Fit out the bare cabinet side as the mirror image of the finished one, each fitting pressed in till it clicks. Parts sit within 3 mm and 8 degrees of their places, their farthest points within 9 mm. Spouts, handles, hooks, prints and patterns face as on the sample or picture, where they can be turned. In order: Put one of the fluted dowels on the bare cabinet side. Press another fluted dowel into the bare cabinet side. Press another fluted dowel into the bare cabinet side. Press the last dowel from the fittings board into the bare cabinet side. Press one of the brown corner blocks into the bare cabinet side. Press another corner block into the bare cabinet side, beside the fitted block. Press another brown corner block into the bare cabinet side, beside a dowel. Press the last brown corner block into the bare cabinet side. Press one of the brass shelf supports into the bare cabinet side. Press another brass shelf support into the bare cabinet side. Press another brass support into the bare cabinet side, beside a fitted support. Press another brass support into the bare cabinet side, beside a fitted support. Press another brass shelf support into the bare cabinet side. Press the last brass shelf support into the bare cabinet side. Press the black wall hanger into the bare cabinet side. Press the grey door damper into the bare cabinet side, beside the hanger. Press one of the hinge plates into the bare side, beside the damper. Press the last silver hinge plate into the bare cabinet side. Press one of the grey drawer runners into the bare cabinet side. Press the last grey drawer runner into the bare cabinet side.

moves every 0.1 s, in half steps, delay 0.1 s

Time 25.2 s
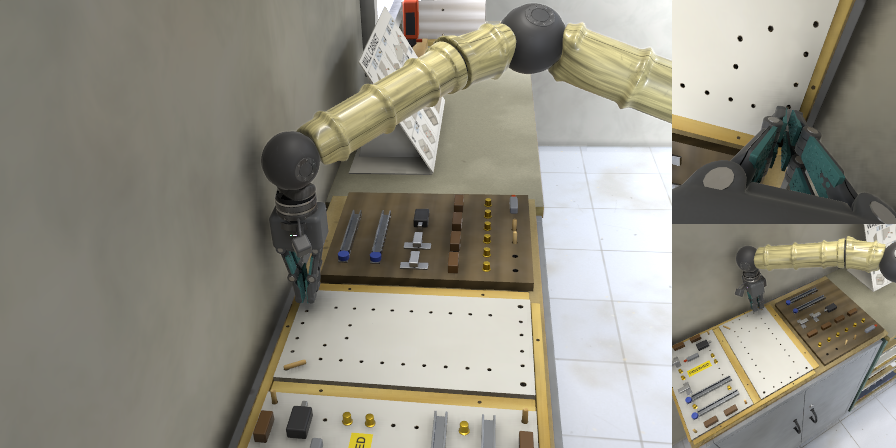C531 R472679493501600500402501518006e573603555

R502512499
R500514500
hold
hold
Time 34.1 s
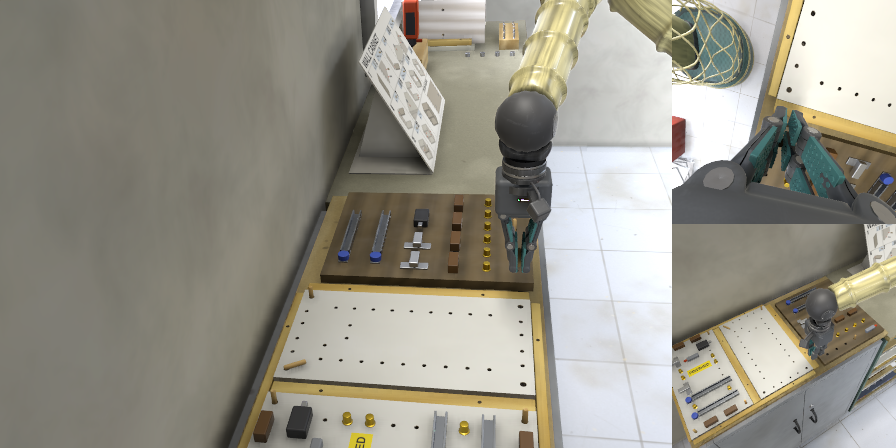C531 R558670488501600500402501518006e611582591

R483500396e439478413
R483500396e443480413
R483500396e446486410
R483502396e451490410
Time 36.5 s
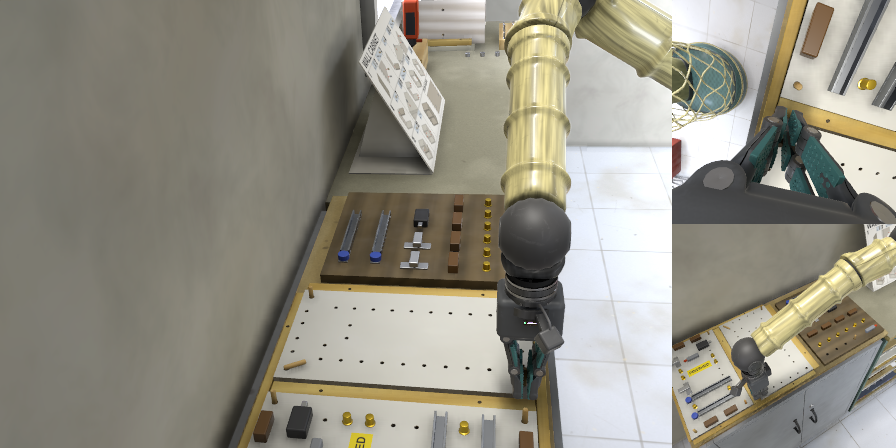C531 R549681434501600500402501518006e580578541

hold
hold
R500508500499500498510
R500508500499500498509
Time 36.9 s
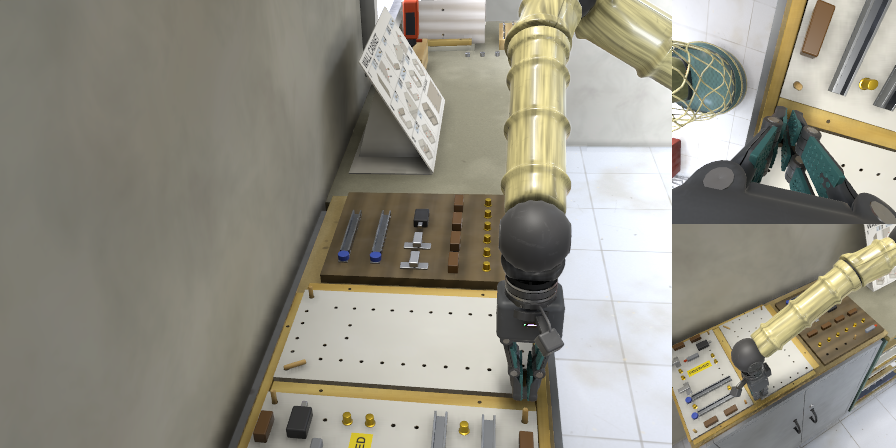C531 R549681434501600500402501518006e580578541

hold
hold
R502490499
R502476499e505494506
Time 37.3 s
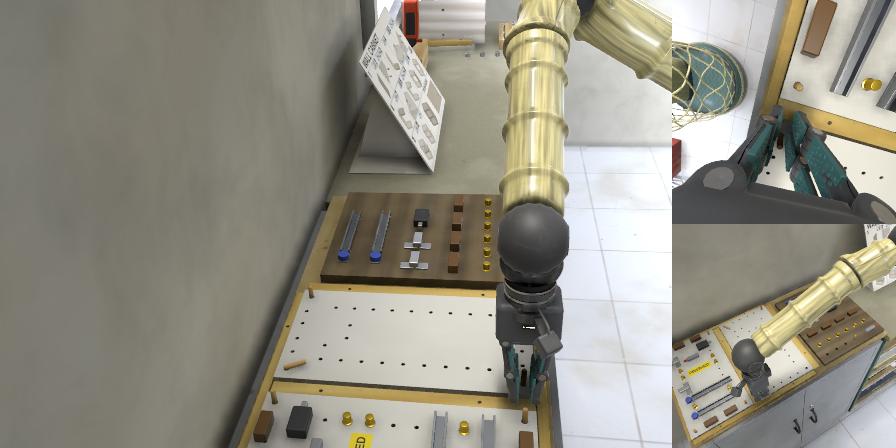C531 R549682434502600500402502518015e580579541

R500470500e509492508
R500472500e509490506
R500480500e505494504
Re501496502
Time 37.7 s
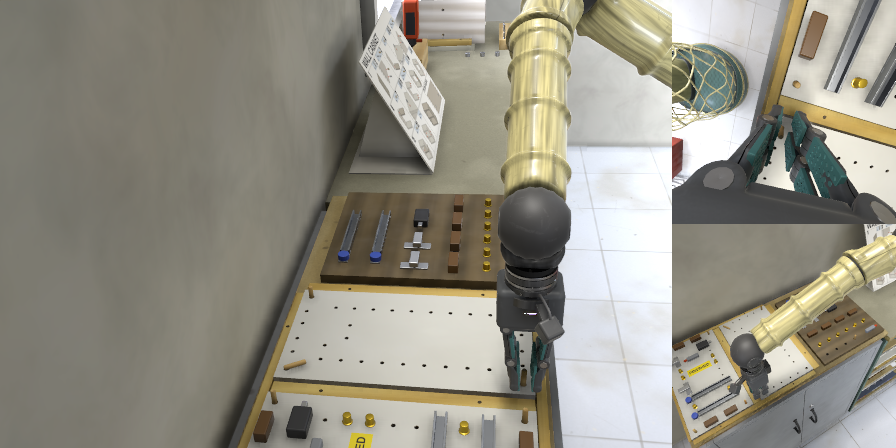C531 R549676434501600500402501518015e581577542

hold
R502500499500500500485
hold
hold
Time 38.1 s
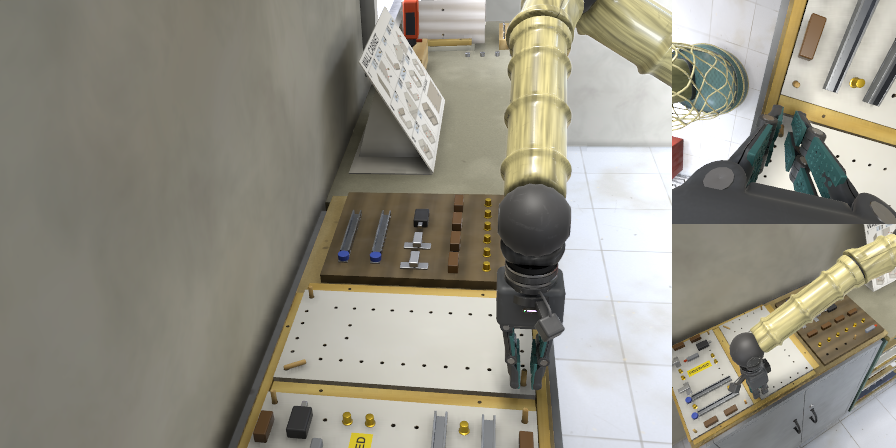C531 R549676434502600500402502518009e581577542

hold
hold
R500508500
R500516500
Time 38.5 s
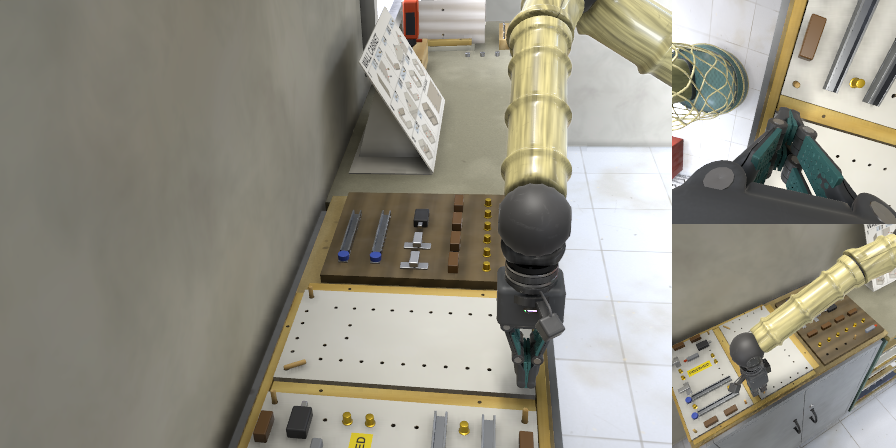C531 R549676434501600500402501518000e582577542

R499520498
R500522500
R500530500e492516499
R500530500e490516500
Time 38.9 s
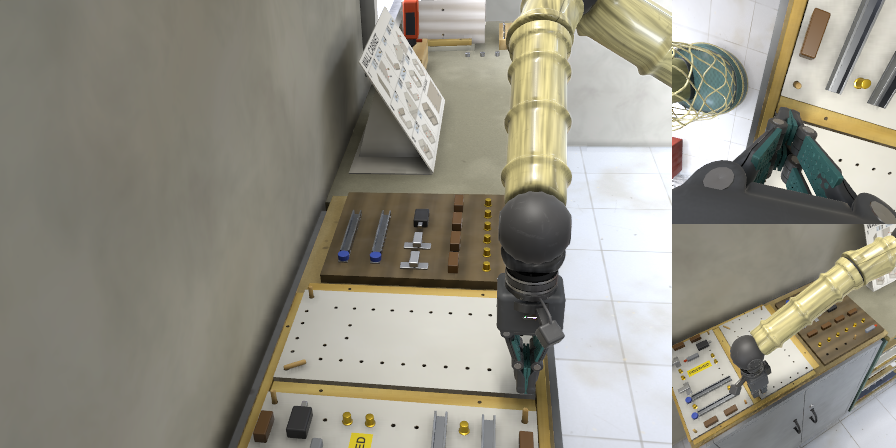C531 R549678434501600500402501518000e581577541

R500530500e492514499
Re492514503
R498518501
R498506501
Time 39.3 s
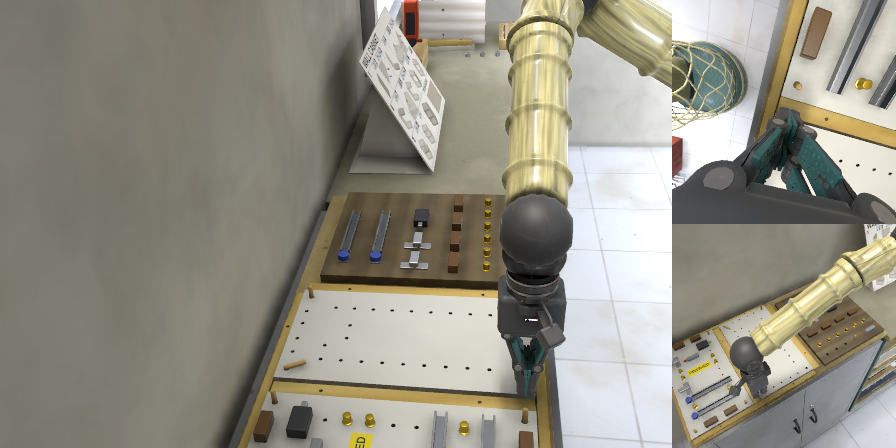C531 R549679434501600501402501518000e580578541

R500504500
R500504500498500501500
hold
hold
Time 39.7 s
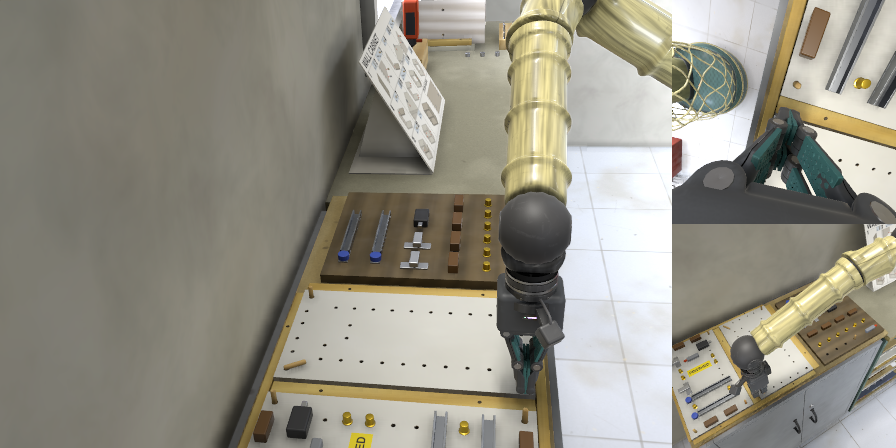C531 R549678434501600500402501518000e581578542

R500496500
R500486500
R501476504
R502472513500500500521e510494520
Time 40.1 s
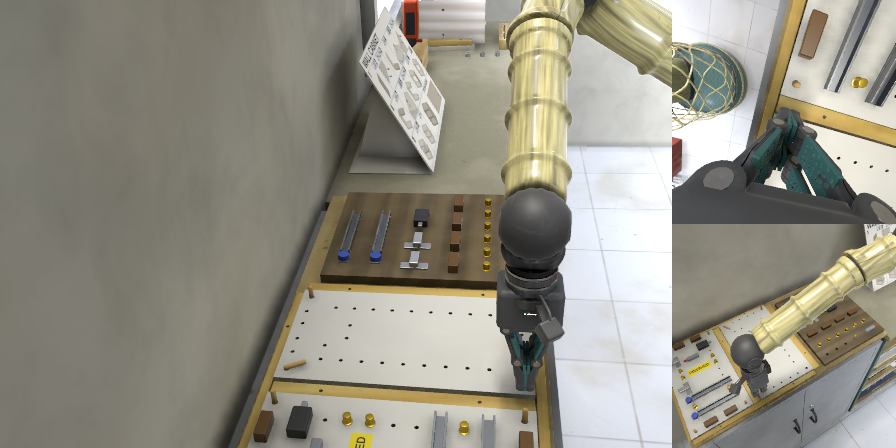C531 R549677435501600500402501518000e581577542

R508478534e516498538
R510488557e524498557
R514492579e533500575
R516496595e541504589
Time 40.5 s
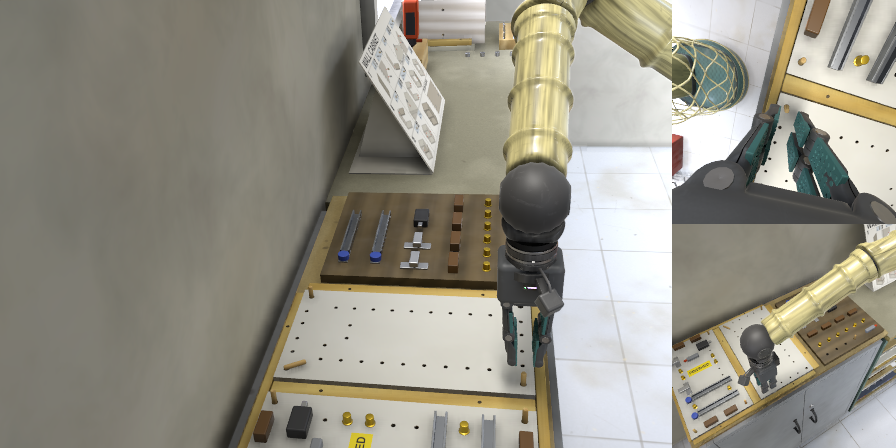C531 R550672444501600500402501518021e585576550

R518498601e547510594
R519500603e550514592
R519500603e555516591
R518500601e557518587
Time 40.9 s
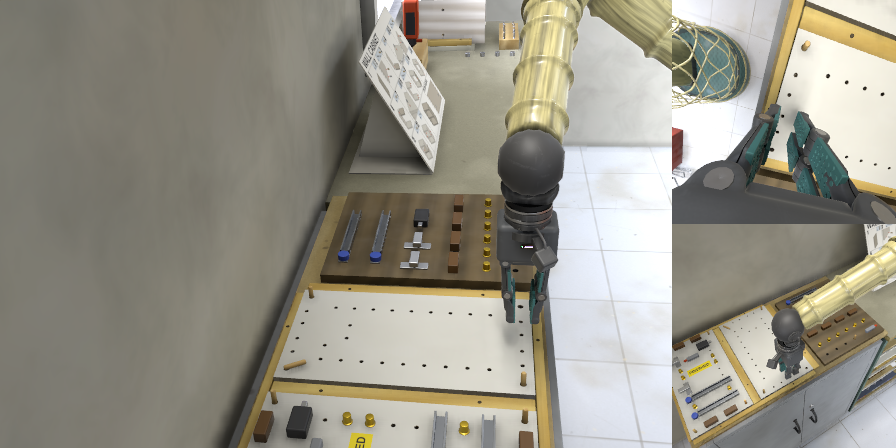C531 R555672466501600499402501518021e596578570

R518500601e560522585
R516500603e565526584
R516500603e566530583
R518500601e568534579
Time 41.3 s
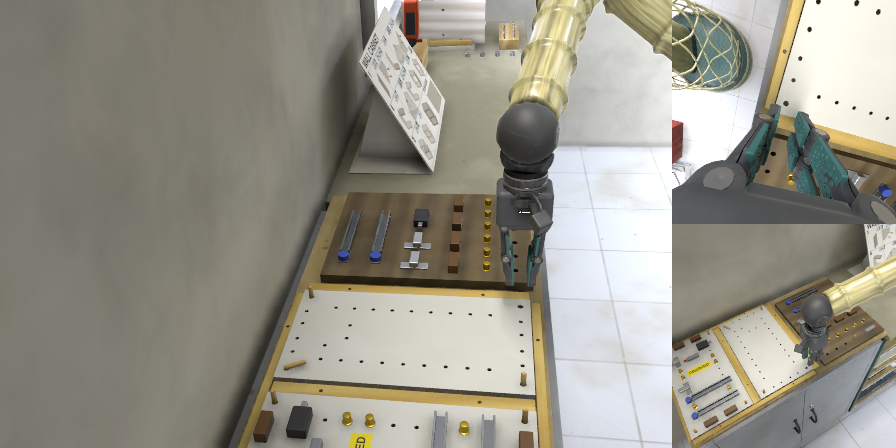C531 R558672489501600499402501518021e610583590

R518500601e573536575
R518500601e575542571
R516500603e577546570
R515502601e575552564
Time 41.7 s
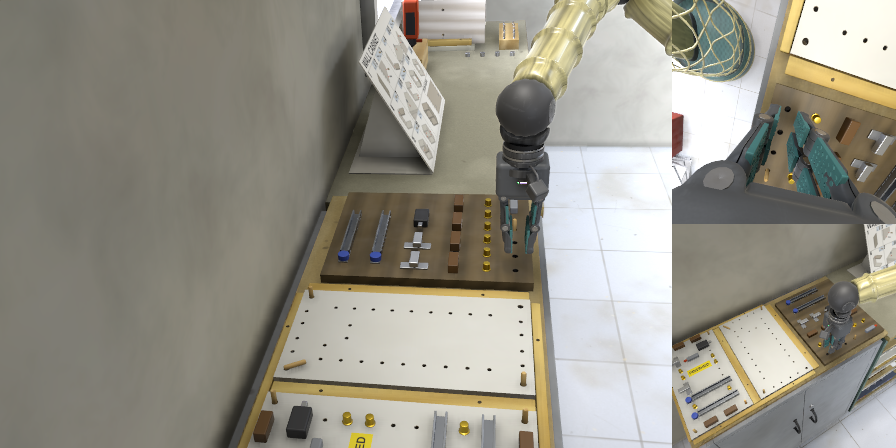C531 R563672511501600499402501518021e626592608

R515506591
R513508575
R509508556
R506512538
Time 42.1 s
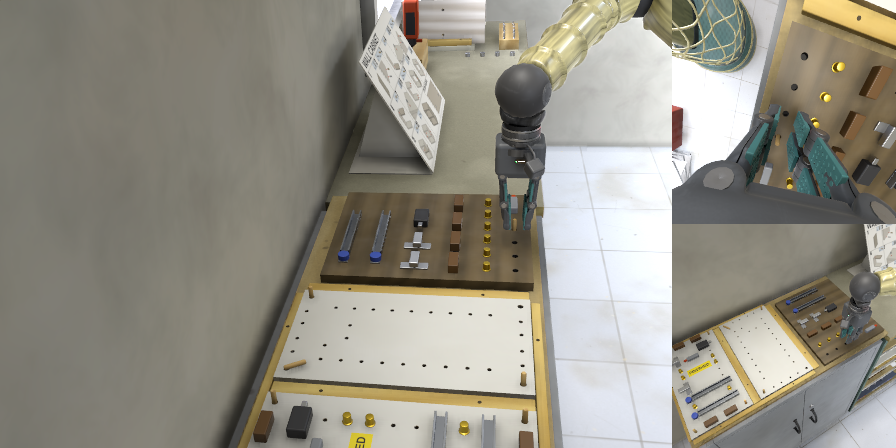C531 R566674529501600498402501518021e642603620

R503512520
R500512507
hold
hold
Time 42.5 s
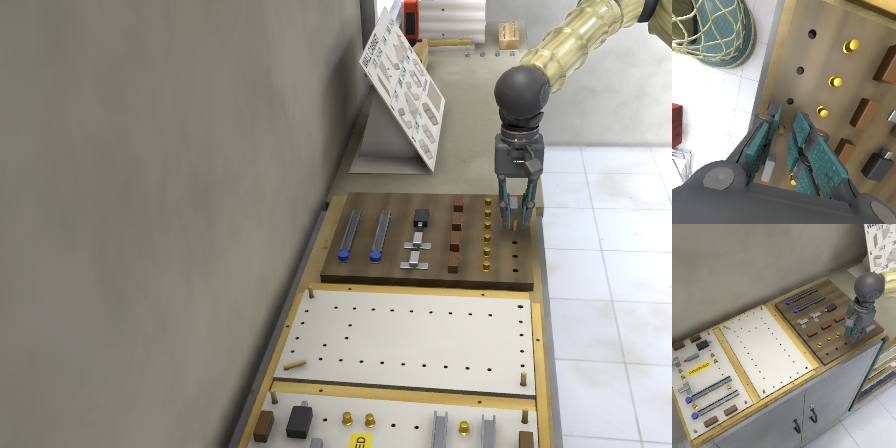C531 R566676534501600499402501518021e646606623

hold
R500508500
R500518500
R500522500
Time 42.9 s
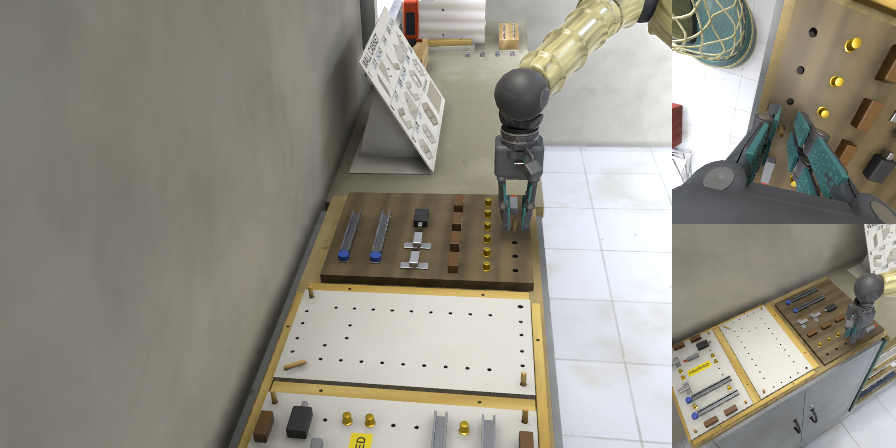C531 R566678534501600499402501518021e646606623

R502520499
R500514497
R499510498
hold
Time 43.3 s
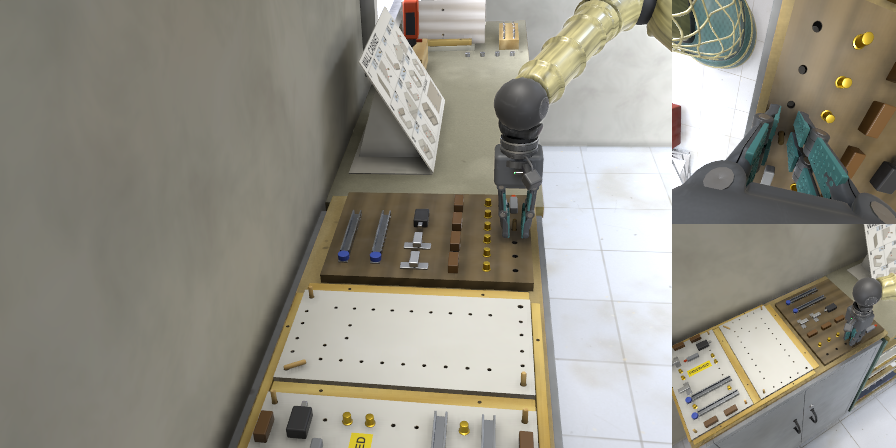C531 R566682534501600499402501518021e645607623

hold
R502500499500500500479
hold
hold
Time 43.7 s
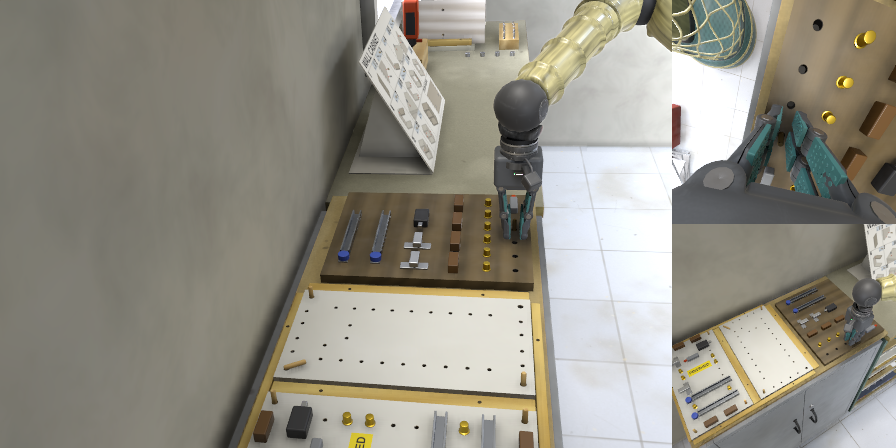C531 R566682534501600499402501518008e645608623

hold
R500496500
R500480500e500504500
R500464497
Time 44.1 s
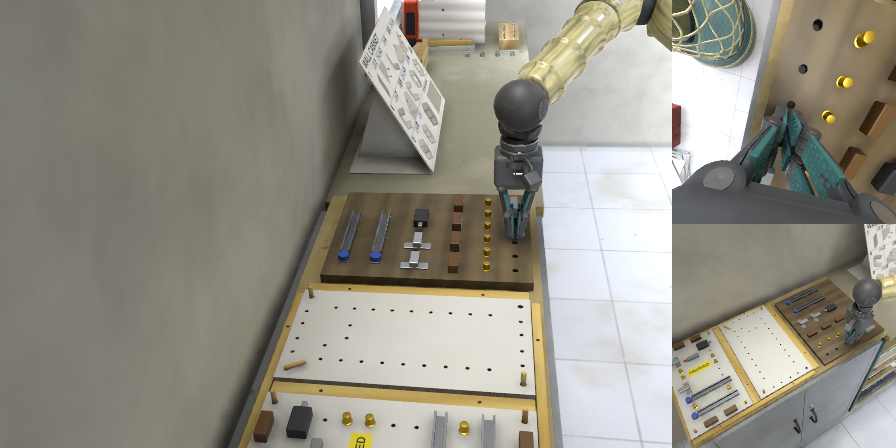C531 R566681534501600499402501518006e645608623

R498456491
R499452481
R494462462
R491472440
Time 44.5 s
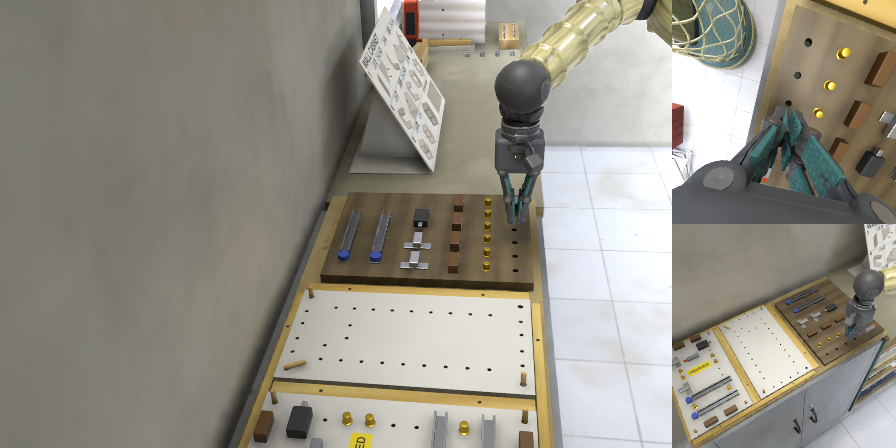C531 R566672531501600499402501518006e645605622

R487486415e437448452
R484494397e423448440
R483498393e420448432
R483500393e422452428
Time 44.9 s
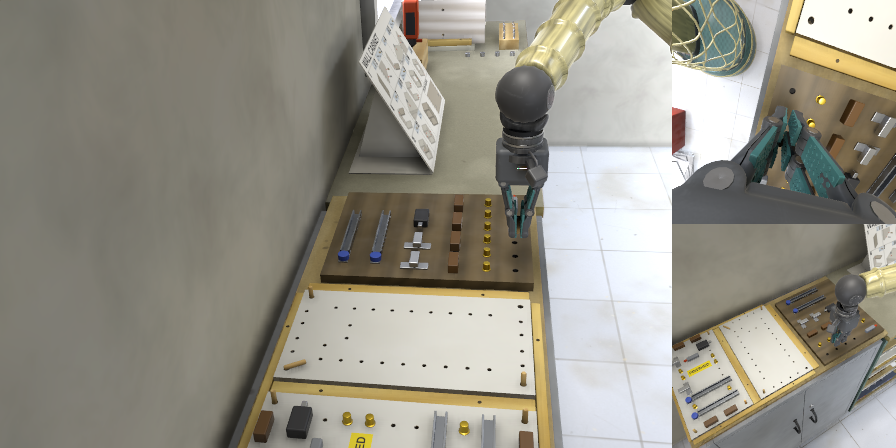C531 R563669512501600500402501518006e632593611

R485502392e424458424
R483506393e426466423
R484510405e434474427
R488518419e443482436
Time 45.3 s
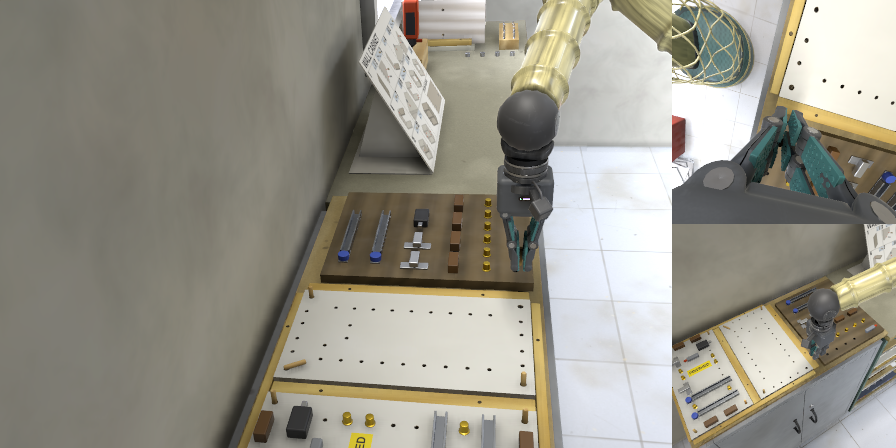C531 R559670489501600500402501518006e614583594

R491524440e456494453
R493526460
R496526478
R500522490
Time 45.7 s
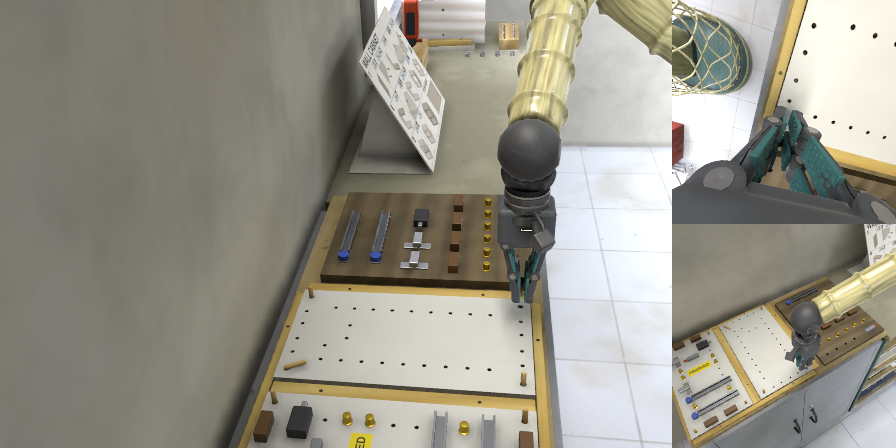C531 R557675478501600500402501518006e604581583

R500512497
R500504500
hold
hold
R500502500
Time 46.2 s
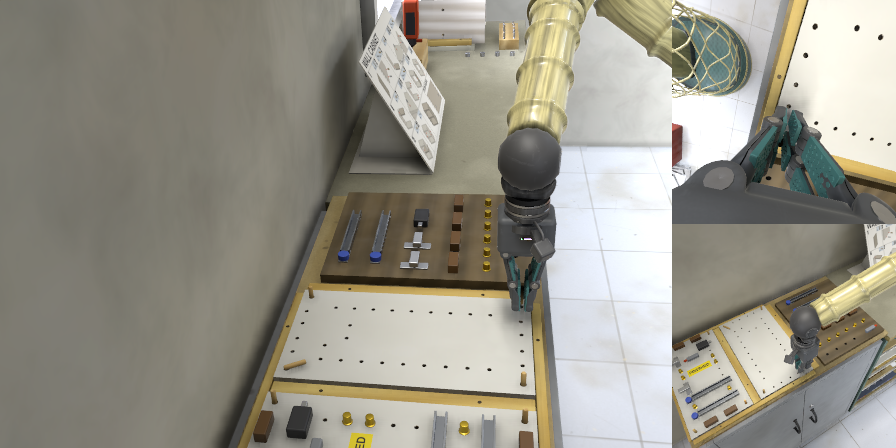C531 R557678477501600500402501518006e602582582

R500506500
R500510500
R500508500
R502508499
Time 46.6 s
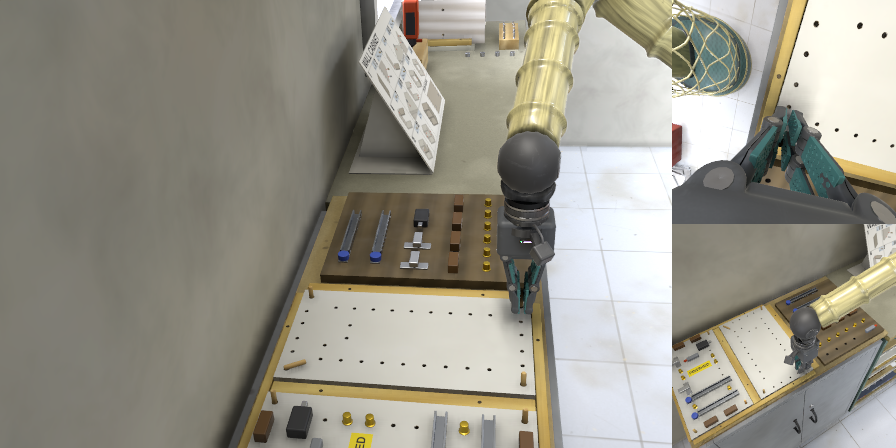C531 R557679477501600500402501518006e602582581

R502510499
R499512498
R500516500
R500516500e494512505
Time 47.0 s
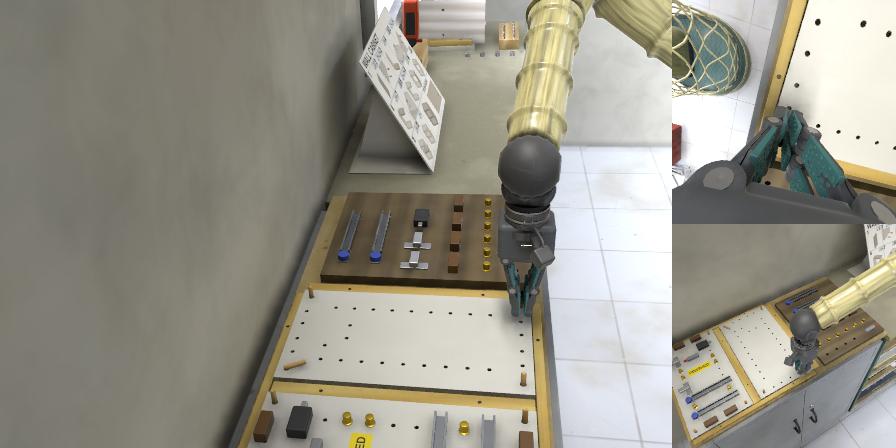C531 R557680477501600500402501518006e601582581

hold
hold
hold
R500512500497500500510
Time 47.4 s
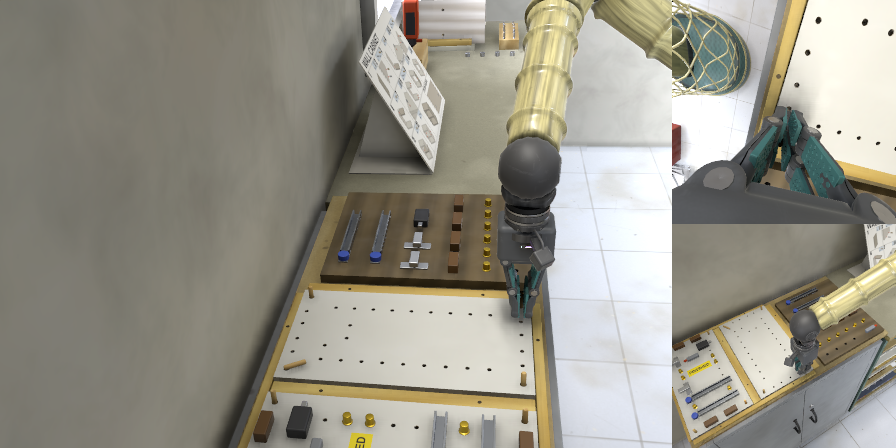C531 R557681477501600500402501518006e600583581

R500512500497500500509
hold
R502498499
R502488499
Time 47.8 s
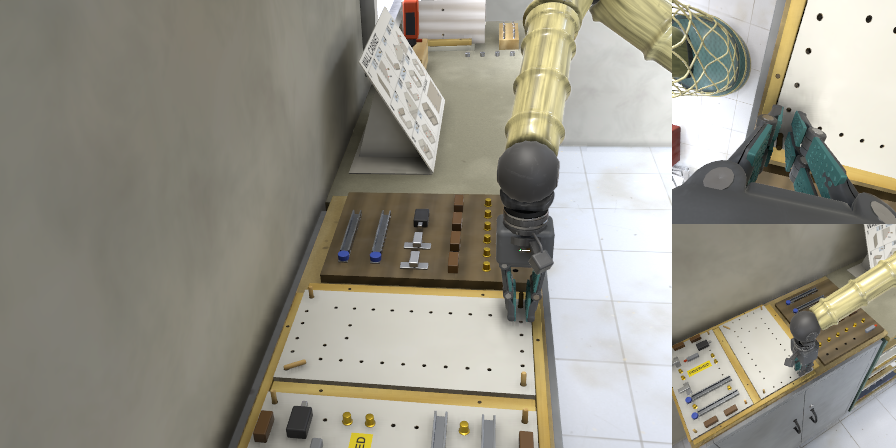C531 R557683477501600499402501518015e600584581

R502476499
R499468498
R499468498
R502478499
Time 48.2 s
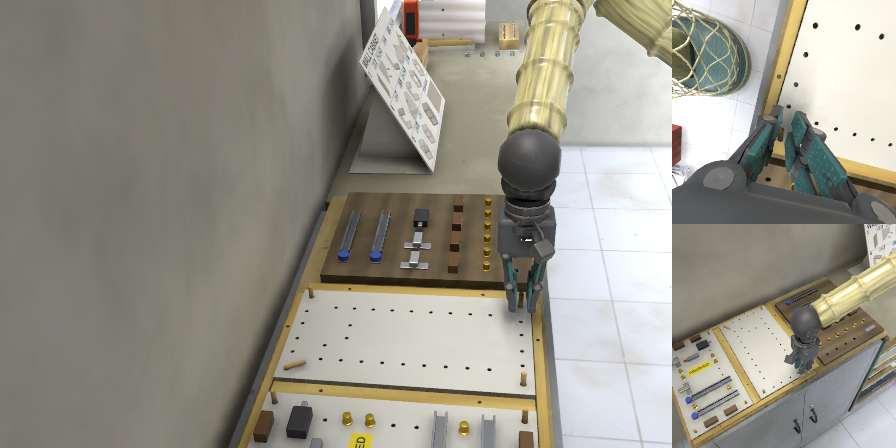C531 R557677477501600499402501518015e602582582

hold
hold
R499500498502500499485
hold
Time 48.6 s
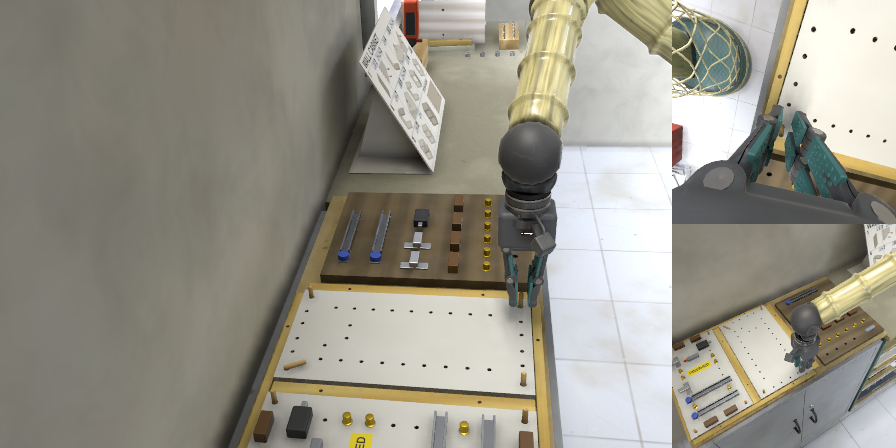C531 R557676477501600499402501518015e603580582

hold
hold
R500502500
R500508500e498508504
